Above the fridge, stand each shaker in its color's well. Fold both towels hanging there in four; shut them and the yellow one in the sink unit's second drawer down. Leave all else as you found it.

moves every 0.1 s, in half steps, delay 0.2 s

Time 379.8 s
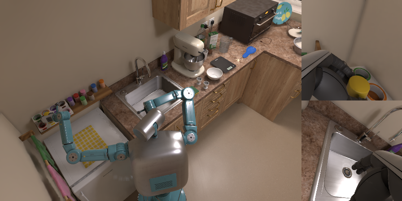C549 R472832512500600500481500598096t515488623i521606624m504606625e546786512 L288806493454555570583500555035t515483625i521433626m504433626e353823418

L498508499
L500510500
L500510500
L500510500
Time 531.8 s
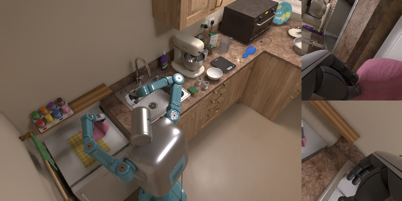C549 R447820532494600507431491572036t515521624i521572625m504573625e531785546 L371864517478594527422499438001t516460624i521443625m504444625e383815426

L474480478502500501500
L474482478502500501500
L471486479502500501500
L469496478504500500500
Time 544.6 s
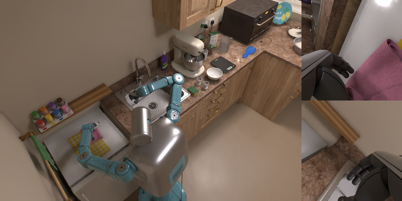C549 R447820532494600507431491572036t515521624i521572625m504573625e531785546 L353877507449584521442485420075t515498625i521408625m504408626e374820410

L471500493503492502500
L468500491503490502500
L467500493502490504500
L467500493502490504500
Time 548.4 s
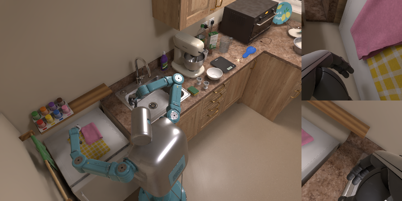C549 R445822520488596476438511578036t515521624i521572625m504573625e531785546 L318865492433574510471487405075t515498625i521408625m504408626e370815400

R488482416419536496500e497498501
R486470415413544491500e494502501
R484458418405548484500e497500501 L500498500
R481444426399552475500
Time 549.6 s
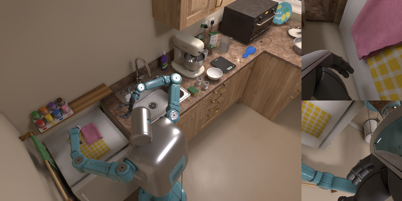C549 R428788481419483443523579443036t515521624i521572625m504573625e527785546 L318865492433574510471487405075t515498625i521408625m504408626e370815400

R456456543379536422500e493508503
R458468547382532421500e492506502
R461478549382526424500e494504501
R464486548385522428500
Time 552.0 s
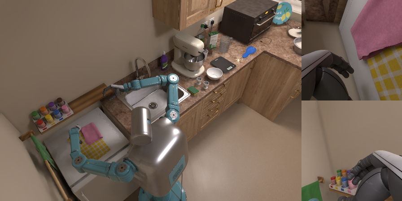C549 R404782511435542436424461552037t515521624i521573625m504573625e522786547 L319865492434575509472487405075t515498625i521409625m504408626e370814400

R502498523526498489500 L544444488501474472500t500497500i500505500m500505500e493460488
R502500523526498489500 L545444486500474471500t500498500
R500500522525500487500 L545444486500474471500i500502500
R500500522526500486500 L544444488500474471500t500492499i500506499m500504499
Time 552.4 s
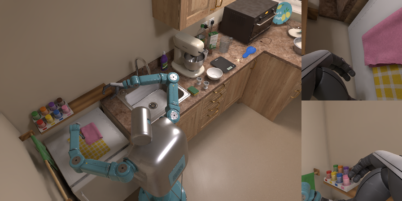C549 R404783515440555443420459545050t515515624i521579625m504580625e522782546 L327855489447585500486491401055t515488625i521418625m504418626e368807397

R500500522528498487500e492480495 L545446486501474469500t500500499i500501500m500501500
R499498523526498489500 L544444488502474471500t500500499i500499500
R499500523526500489500 L543446489501474472500t500502500m500499500
R500500522525500487500 L542448494503474473500
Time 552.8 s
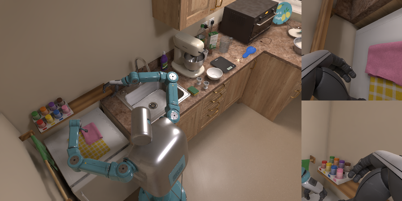C549 R405783521446571454416459536050t515514624i521579625m504580625e520779545 L338843486467594492503492400046t515484624i521423625m504422625e368801396

R500500522525500487500 L540450500508474477500
R500500522525498487500 L536452507513472480500
R499500521526498489500 L536452511515470481500e502476494
R499502521526500489500 L536452514515470481500
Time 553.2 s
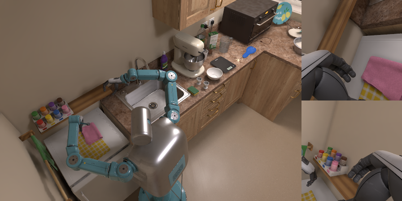C549 R405784526454583469412461528050t515514624i521579625m504580625e517776544 L348832484488599491521493403050t515486624i521421625m504421625e368796395

R500502522528500487500 L537454512516470482500
R500502522526500486500 L537454512517470480500
R499502521525498487500 L536454511516470479500
R499502523525498487500 L537454512515472481500
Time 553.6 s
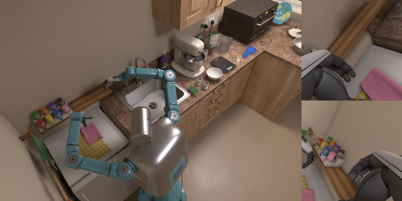C549 R405784531462591485408465520050t515514624i521579625m504580625e514772543 L356822487503600501542500409050t515486624i521421625m504421625e368792394

R500502522526500489500e489478488 L537454512516472482500
R500502522526500489500 L537454512516470482500
R500502519526498489500 L537454512515470481500
R499504521525498487500 L538456515515470481500
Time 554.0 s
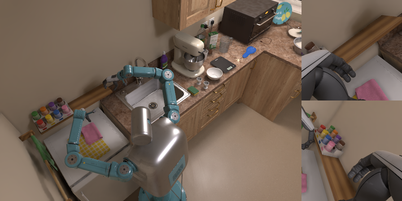C549 R406785537471596502405471513050t515514624i521579625m504580625e511769541 L365812490515598514561502420050t515486624i521421625m504421625e368789394

R500504522526500486500 L540458516516470482500
R500504522525500487500 L541460522514468485500e510470518
R499502521526498489500 L545468534510466492500
R500504522526498489500 L551474547507464497500
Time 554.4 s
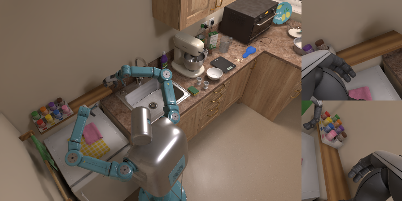C549 R406786542480596520403478508050t515514624i521579625m504580625e508766539 L373802494523592530577501436050t515486624i521421625m504421625e370786396

R500504522525500487500 L552478552504462500500
R499504523525500487500 L550478551504460500500
R496506528524498489500e488488490 L551478550504460500500
R493510533520498491500 L552480552503462502500
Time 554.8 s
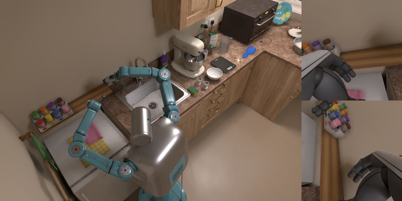C549 R406786547489592538401486503050t515514624i521579625m504580625e505763537 L383796503517590541591501459050t515486624i521421625m504421625e375778407

R488510540510500495500 L547482549502466501500
R485512545504500498500 L539484542503472499500e565470558
R488510537 L529488528503478499500e552476541
R491506525 L520492517502486501500e537482524
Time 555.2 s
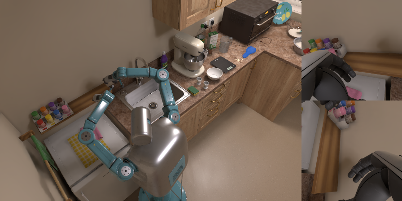C549 R405788555494586550400493501050t515514624i521579625m504580625e502762536 L394792513504589546599502486050t515486624i521421625m504421625e389771423

R495504511 L511496509502494501500
R498502503
hold
hold
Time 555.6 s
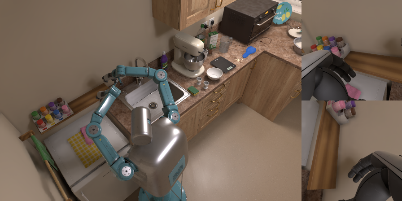C549 R403790561495586550400493501050t515514624i521579625m504580625e500764537 L398790518499588547600503497050t515486624i521421625m504421625e397767429

hold
B501502506
B504505517
B506508529
B508511540
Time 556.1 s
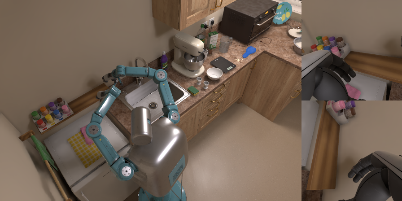C549 R402789560494586550400493500050t515514624i521579625m504580625e499764537 L397790518499588547600503498050t515486624i521421625m504421625e397767428

B510514550
B512517559
B513519566
B513520570
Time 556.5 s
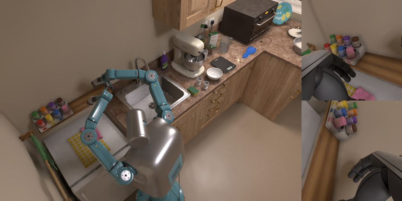C549 R380789547488586549401493489050t515514624i521579625m504580625e479764535 L380790504493588547600503510050t515486624i521421625m504421625e390767415

B514521573
B514521574
B514521574
B514521571
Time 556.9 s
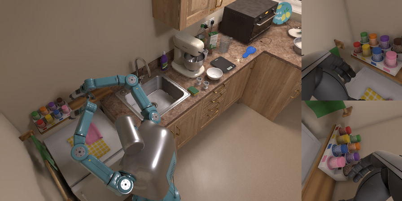C549 R344790515478586546406493467050t515514624i521579625m504580625e443764525 L354790474483588544595503531050t515486624i521421625m504421625e382767389

B513519566
B511517560
B510515552
B508512542
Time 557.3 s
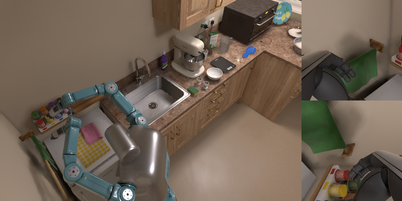C549 R315790476469586540415493447050t515514624i521579625m504580625e410764508 L333790437474588540586502551050t515486624i521421625m504421625e380767362

B506508531
B504505520
hold
hold
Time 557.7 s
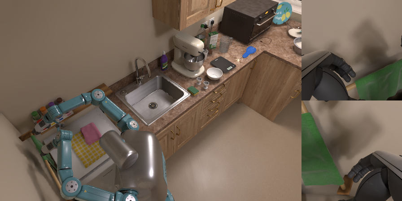C549 R302790449463586535423493436050t515514624i521579625m504580625e392764494 L326790413469588536578502562050t515486624i521421625m504421625e383767345

hold
hold
hold
R491504499 L492504497
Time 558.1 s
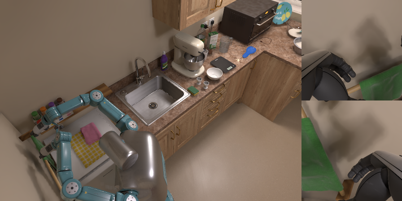C549 R301789447463586534424493435050t515514624i521579625m504580625e390764492 L325790412468588535577503563050t515486624i521421625m504421625e383767344

R481510500498500499500 L484510499e502498501
R467516500498500496500 L474518500e502496504
R456522498 L465522499e498504506
R452522497498500496500 L462524497
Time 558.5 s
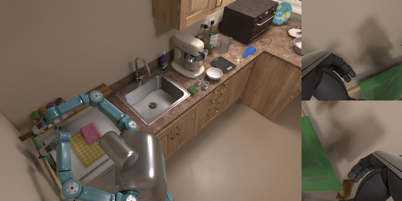C549 R300790447463586534424493435050t515514624i521579625m504580625e389765491 L324791411468588535577503563050t515486624i521421625m504421625e383767344

R452524497 L462524497
R453524498498502496500 L460524496
R453524498 L462524497
R455524500498500496500 L467528500
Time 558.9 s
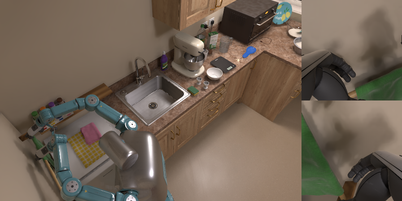C549 R290795446466588533424494435050t515514624i521579625m504580625e383769485 L316796411469588535577502563050t515486624i521421625m504421625e382769345

R460526500 L473530502499500502500
R470536502498500499500 L482536502
R481542504 L488540504
R490542505 L494540506
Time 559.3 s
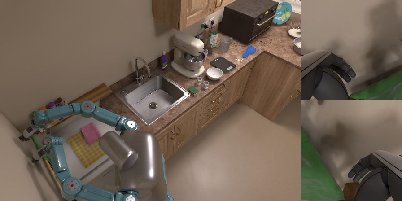C549 R280801446469590531423496436050t515514624i521579625m504580625e377774476 L309802411468588535577503563050t515486624i521421625m504421625e380774348

R494538506 L497534505
R498530503 L498524503
R499520502 L499516502
R499508502 L499508502
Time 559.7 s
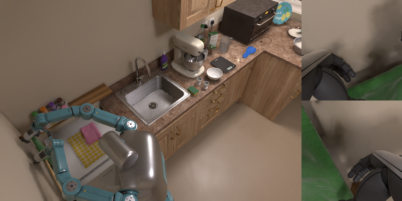C549 R277809447469590531423495436050t515514624i521579625m504580625e375778476 L307810412468588535577503563050t515486624i521421625m504421625e379778348

L500504500
hold
hold
hold
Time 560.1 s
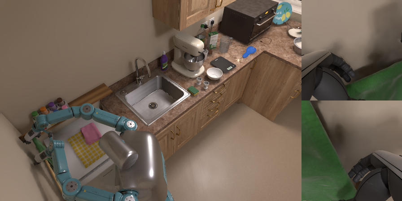C549 R277812448469590531423495436050t515514624i521579625m504580625e375780477 L307812412468588535577503563050t515486624i521421625m504421625e378780348

hold
R502500501
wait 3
Rt500506500i500496500m500496500 Lt500495500i500505500m500505500
hold
Ri500496500m500495500 Lt500495500i500505500m500505500
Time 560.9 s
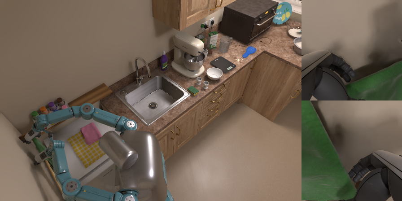C549 R277812448469590531423495436050t515514624i521579625m504580625e375780477 L307812412468588535577503563050t515486624i521421625m504421625e378780348

Rt500504500i500496500m500496500 Lt500496500i500505500m500505500
Ri500496500m500496500 Lt500496500i500505500m500505500
Rt500503500i500496500m500496500 Li500504500m500505500
Rt500503500i500496500m500496500 Lt500497500i500505500m500505500
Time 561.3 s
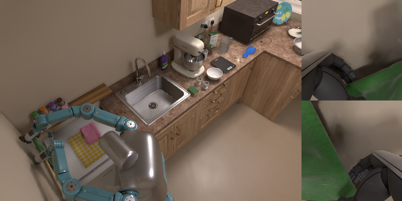C549 R277812448469590531423495436039t515520624i521574625m504574625e375780477 L307812412468588535577503563038t515480624i521427625m504427625e378780348

Rt500503500i500496500m500496500 Lt500497500i500504500m500505500
Rt500503500i500497500m500496500 Lt500496500i500505500m500505500
Rt500503500i500496500m500496500 Lt500496500i500505500m500505500
R499500502t500503500m500496500 Lt500496500i500505500m500505500
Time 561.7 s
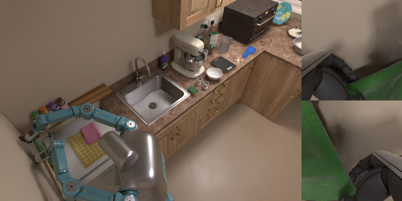C549 R277812448469590531423495436030t515524624i521569625m504569625e375780477 L307812412468588535577503563028t515477624i521433625m504434625e378780348

Rt500504500i500496500m500496500 Lt500496500i500505500m500505500
R500500500t500504500i500496500m500496500 Lt500496500i500505500m500505500
Rt500504500m500496500 Lt499496500i500506500m500506500
Rt500504500i500496500m500495500 Lt499496500i500507499m500506499
